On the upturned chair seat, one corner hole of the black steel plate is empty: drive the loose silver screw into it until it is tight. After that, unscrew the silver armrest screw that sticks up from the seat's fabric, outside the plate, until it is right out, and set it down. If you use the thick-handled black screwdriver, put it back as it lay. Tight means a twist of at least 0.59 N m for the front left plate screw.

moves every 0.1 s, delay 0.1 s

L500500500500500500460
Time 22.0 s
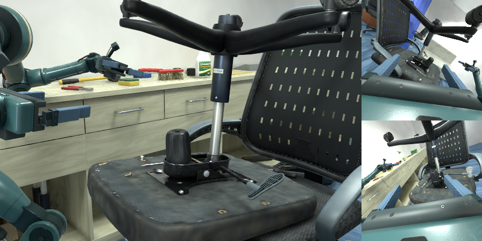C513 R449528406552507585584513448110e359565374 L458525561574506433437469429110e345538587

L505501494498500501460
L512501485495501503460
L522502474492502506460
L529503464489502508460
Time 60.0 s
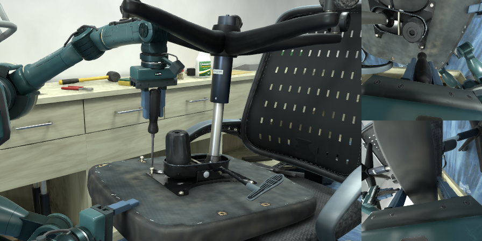C513 R477595422560508579493600495073e374586351 L484549469495599511413501450030e434502517

hold
L500504501499523503500
L501504501498546506500e503505501
L501504501498557507500e503506500
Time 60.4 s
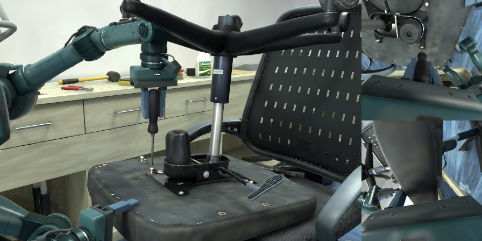C513 R477595422560508579493600495073e374586351 L484549469495599511402497479030e435503517

L501504500498558507500e503507500
L502504500497558507500e503507501
L502504501497558507500e504507501
L502504500497557507500e503507501
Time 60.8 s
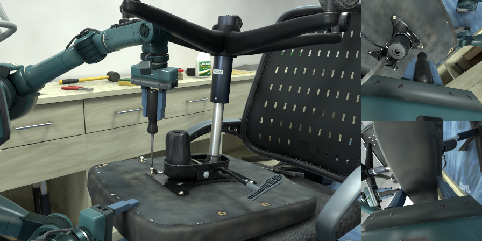C513 R477595422560508579493600495073e374586351 L484549469494599511414489550030e436505517

L501504500497557507500e503506501
L501504499497558506500e503506501
L501504499497559506500e503506501
L501504499497558507500e502506501
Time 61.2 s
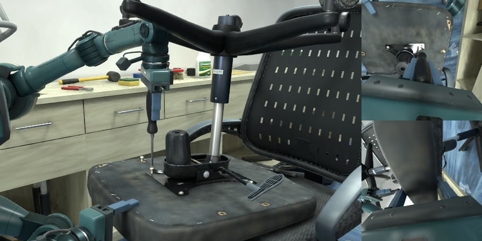C513 R477595422560508579493600495073e374586351 L484549469494599512489487599030e437508516

L501504499496558507500e503506502
L501504499496558506500e503506503
L500504499496559507500e502505503
L500504499496558507500e502505503
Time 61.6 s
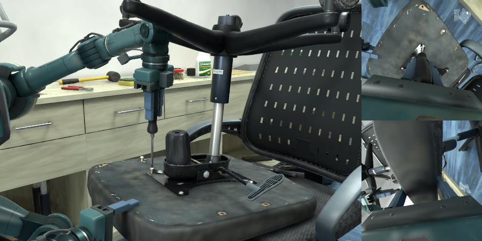C513 R477595422560508579493600495073e374586351 L484549469494599512559494581030e438509516

L500504499496558507500e502505503
L500504499496558507500e501505504
L499504499496558507500e502505504
L499504500496559507500e503506504
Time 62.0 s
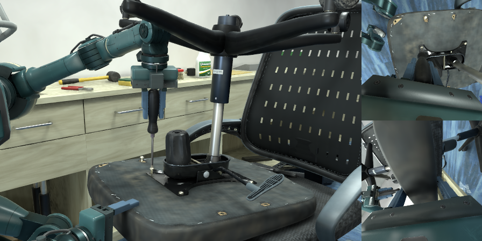C513 R477595422560508579493600495073e374586351 L484549468495599513600505501030e438511517

L499504500496558507500e503506504
L500504500496558508500e501505504
L500504500496558508500e502505503
L499504500496559508500e502505504
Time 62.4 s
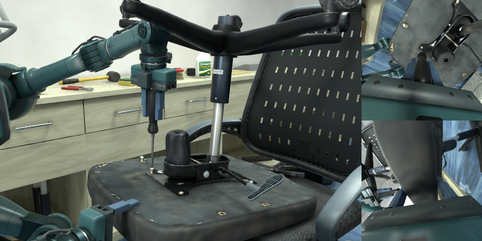C513 R477595422560508579493600495073e374586351 L483549469495599513575512435030e439512517

L499504501496558508500e502505504
L499504501496558508500e502504503
L500504501496558508500e500499502
L500504501497558508500e500499501
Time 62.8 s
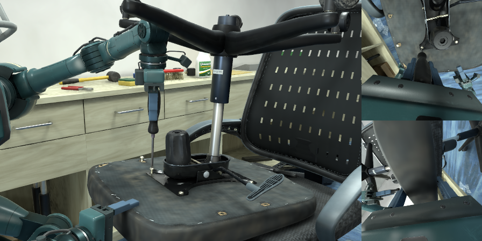C513 R477595422560508579493600495073e374586351 L483549469495599512491511401030e439512519

L500504501497554508500e501502501
L500504501498535505500
L500504501499514503500
L500504500500503501500
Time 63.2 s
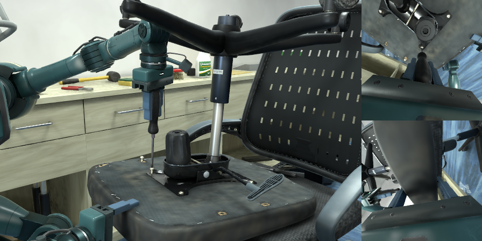C513 R477595422561508579493600495073e374586351 L483549469495599511443506418030e439512519

hold
hold
L500499500
L500495500500496500500
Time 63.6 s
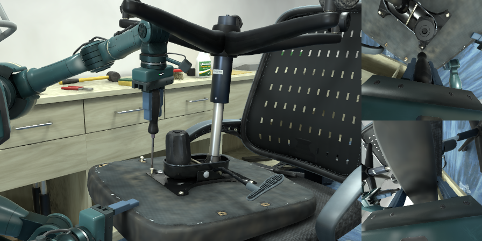C513 R477595422561508579493600495073e374586351 L483549469495599512442507419030e439512519

L500495500501477498500
L500497499503456495500
L500500499503446494500e498496498
L499500499503444493500
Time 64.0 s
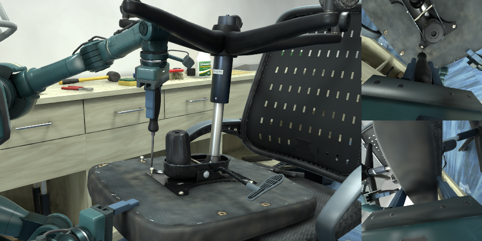C513 R477595422561508579493600495073e374586351 L483548469494599512491511401030e439511517

L500499500503443493500
L500499499503443493500e499496498
L500500499504442494500
L500500499504443494500e497496497
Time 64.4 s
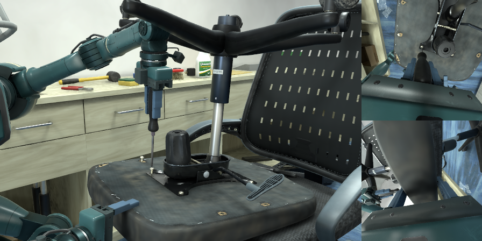C513 R477595422561508579493600495073e374586351 L483548468494599512567513427030e438510517

L501501499503443493500
L502500500503442492500e498495499
L501500500503442493500
L501499500503442494500
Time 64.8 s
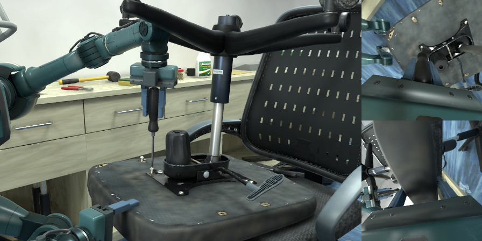C513 R477595422561508579493600495073e374586351 L484548468495599512599506491030e438509517

L501500500503443494500e498495498
L501500500503443493500
L501499500504443493500
L501499501503443493500e497495499
